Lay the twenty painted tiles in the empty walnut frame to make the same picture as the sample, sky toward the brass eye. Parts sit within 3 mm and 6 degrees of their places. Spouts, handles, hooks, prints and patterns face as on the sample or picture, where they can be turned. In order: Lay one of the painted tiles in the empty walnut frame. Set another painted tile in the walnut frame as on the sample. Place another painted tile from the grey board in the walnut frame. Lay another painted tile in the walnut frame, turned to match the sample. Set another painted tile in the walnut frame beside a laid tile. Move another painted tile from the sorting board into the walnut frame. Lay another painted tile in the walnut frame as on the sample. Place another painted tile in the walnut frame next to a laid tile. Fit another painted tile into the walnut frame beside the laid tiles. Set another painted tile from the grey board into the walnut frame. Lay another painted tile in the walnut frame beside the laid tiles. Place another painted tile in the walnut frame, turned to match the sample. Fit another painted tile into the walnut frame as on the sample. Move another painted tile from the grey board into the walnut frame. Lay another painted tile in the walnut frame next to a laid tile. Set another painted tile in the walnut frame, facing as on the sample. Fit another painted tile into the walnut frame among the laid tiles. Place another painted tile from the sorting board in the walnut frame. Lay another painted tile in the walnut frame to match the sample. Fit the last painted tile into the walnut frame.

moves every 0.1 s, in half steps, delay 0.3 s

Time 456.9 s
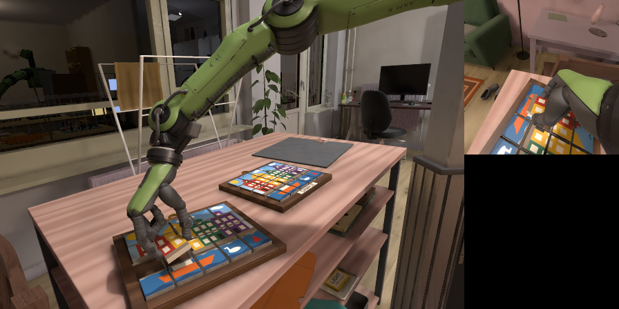C516 R470564347538591483422521441025t515519624i515574625m507545562r490543556e528474380

hold
R498502504
R497502514500504502500
R496508524500506502500
R494514531500508504500
R494522529498510506500
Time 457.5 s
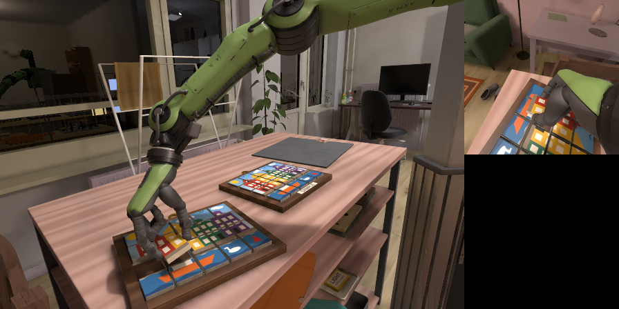C516 R470564348537591483422521441025t515519624i515574625m507545562r490543556e528474380

R497524514499508508500
R502522504501504508500
R502516498502502506500
R502508500500502504500
hold
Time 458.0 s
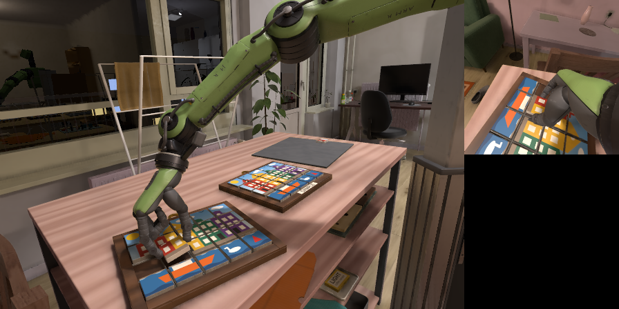C516 R469570353531593480417516447025t515519624i515574625m507545562r490543556e530478384

R500500502
hold
hold
hold
hold
hold
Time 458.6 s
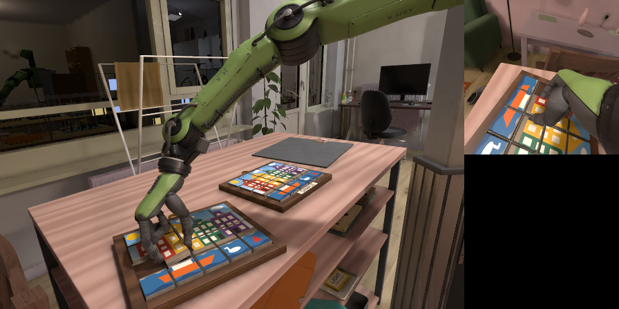C516 R469571353530593480417516447025t515519624i515574625m507545562r490543556e530479385

hold
Rt499511498
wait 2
Rt501506499i501494499
Rt501501500i500499500
Rt501499500i500501500
Rt501497500i500502500
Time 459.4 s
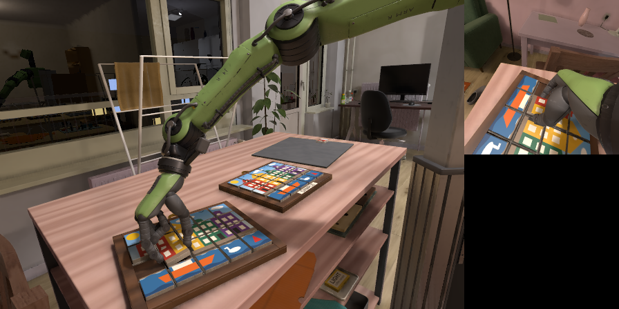C516 R469571353530593480417516447025t514519624i515574625m507545562r490543556e530479384

Rt500496500i500503500
Rt500496500i500504500
Rm500499505r500498504
Rm500498507r500499505
Rm500498507r500499505
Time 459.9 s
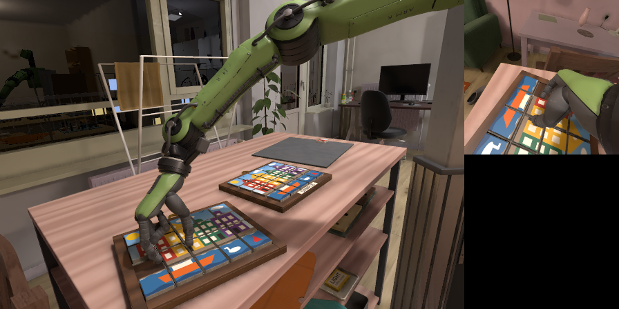C516 R469571353530593480417516447033t514514624i515579625m507545563r490543556e530479384

R502500498m500500506r500499505
Rm500501504r500499504
Rt501500500m500501503r500499504
hold
R500496500
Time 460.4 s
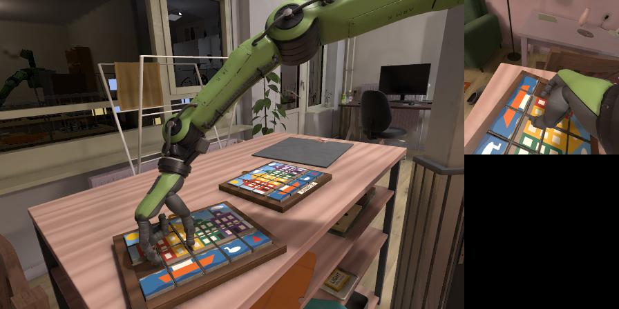C516 R469571352530593480417516447033t514513624i515580625m507543572r490541564e530479384

R500490500500500498500
R500480500500498494500
R498470498499496492500
R487468489
R474474472500502506500
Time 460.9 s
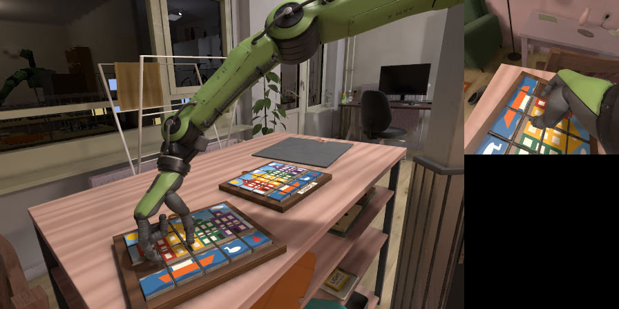C516 R469568352533592480418518446033t515513624i515580625m507544574r490541566e530477384

R461482455499508516500
R452488441498512526500
R450492442498514530500
R454492447498516530500
R463494459498514526500
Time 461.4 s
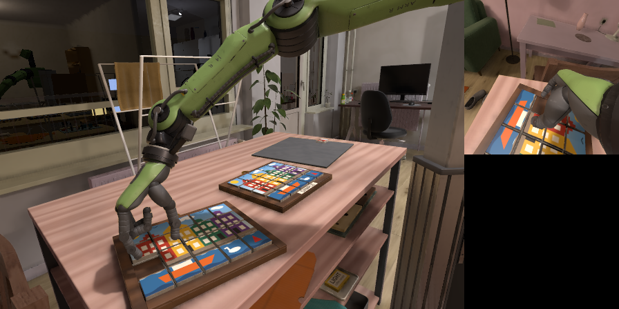C516 R459563342520595478413507451033t515513624i515580625m507544574r490541566e528475379

R476496472499510518500
R489498485501506510500
R496498494500502504500
hold
hold
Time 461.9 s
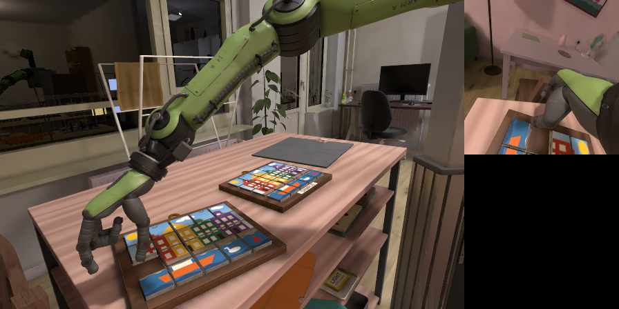C516 R451562334502597477409492459033t515513624i515580625m507544574r490541566e527475376

hold
R502500498
R502500500
hold
hold
R500500502
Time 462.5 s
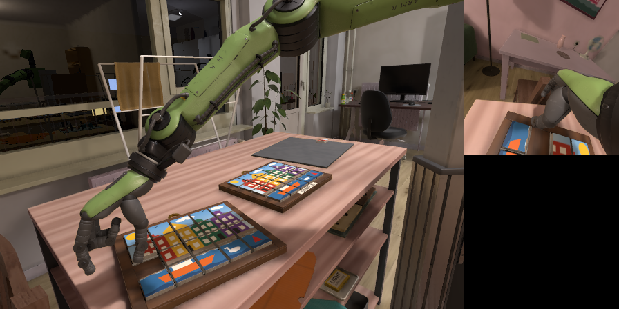C516 R451562334502597476409492459033t515513624i515580625m507544574r490541566e527475376

B500500495
B500500489
B500500481
B500500475
R500500504 B500500468
B500500462
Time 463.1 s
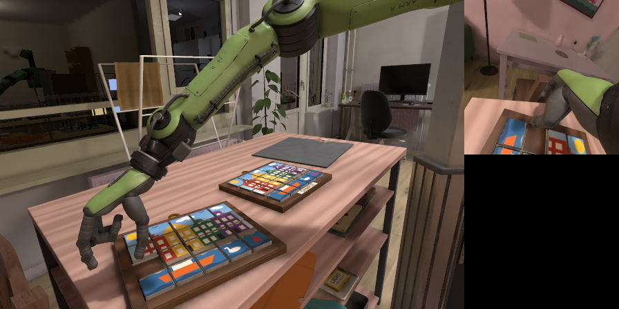C516 R450562340501597476408491462033t515513624i515580625m507544574r490541566e527475380

B500500457
B500500452
R500498502 B500500446
B500500440
B500500436
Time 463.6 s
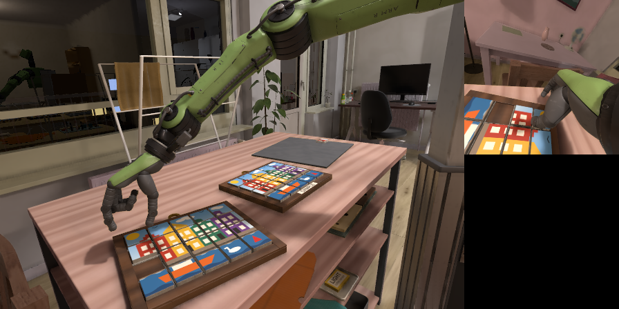C516 R447562369498597477404492475033t515513624i515580625m507544574r490541566e529475398

B500500432
B500500428
B500500424
R500500502 B500500422
B500500419
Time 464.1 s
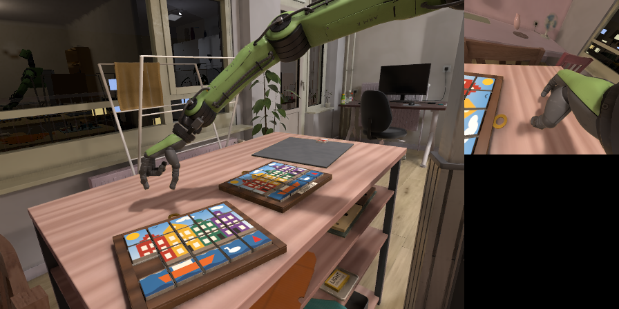C516 R451562419492597478400492499033t515513624i515580625m507544574r490541566e538475427

B500500417
B500500414
B500500413
B500500412
B500500412
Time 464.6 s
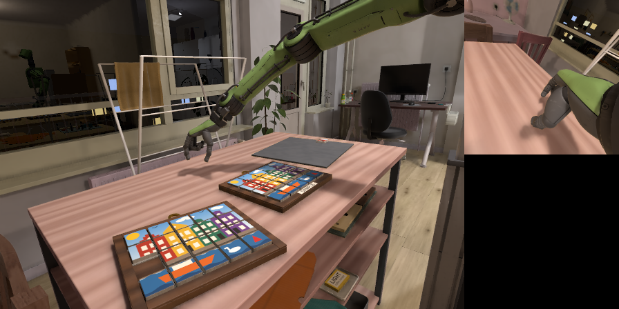C516 R472562478486597481405491529033t515513624i515580625m507544574r490541566e558476459

B500500413
B500500414
B500500415
B500500416
B500500418
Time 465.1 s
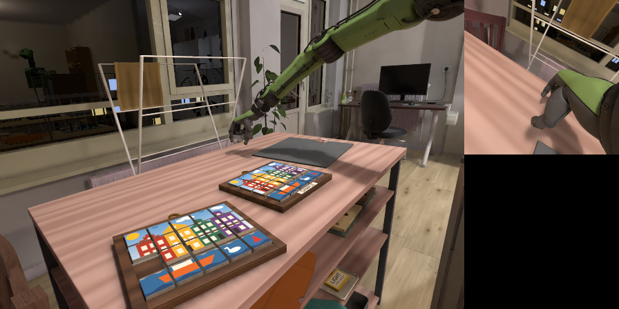C516 R513562530480597487419491557033t515513624i515580625m507544574r490541566e588476485

B500500421
B500500425
B500500429
B500500433
B500500437
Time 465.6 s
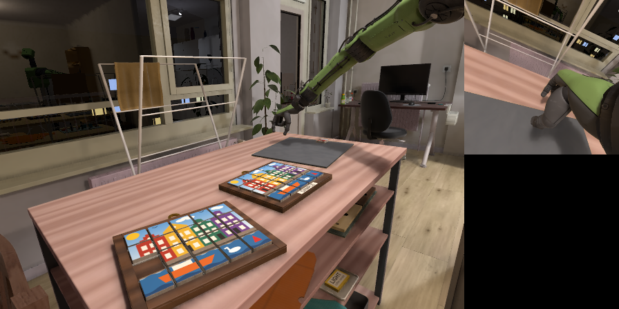C516 R564562564477597493439491579033t515513624i515580625m507544574r490541566e623476499

R498498498 B500500442
B500500447
B500500452
B500500458
R498500498 B500500464
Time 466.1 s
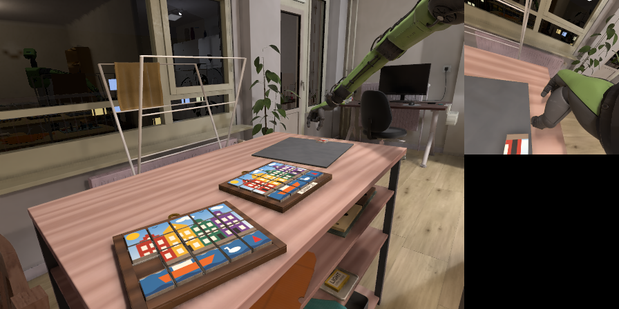C516 R608562579476597498458491591033t515513624i515580625m507544574r490541566e651475503

B500500470
B500500476
B500500482
R496498498 B500500489
hold
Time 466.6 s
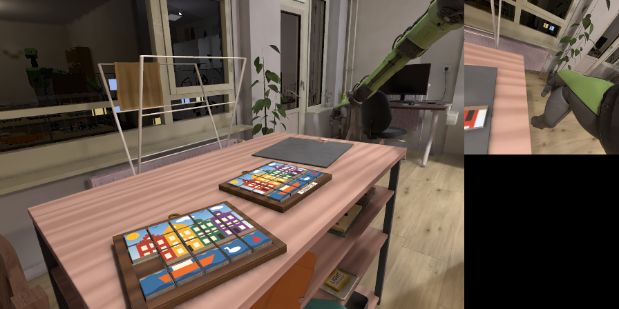C516 R634562583476597501470491595033t515513624i515580625m507544574r490541566e667475502

hold
hold
R492498505504502500500 B500500500
R485496513510506499500
R473496520520512499500
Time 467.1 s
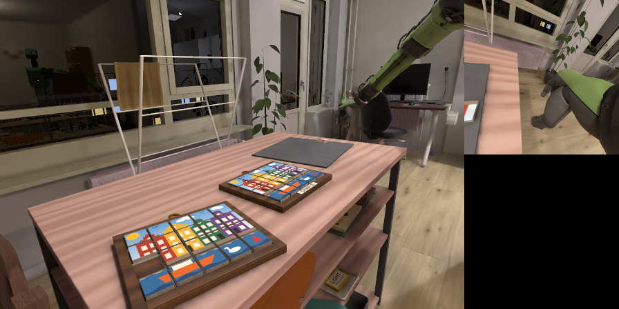C516 R638562583476597502472492596033t515513624i515580625m507544574r490541566e669475502

R464496527526516498500
R456494523530522498500
R455494517530526496500
R454494507528528494500
R454496501523532492500
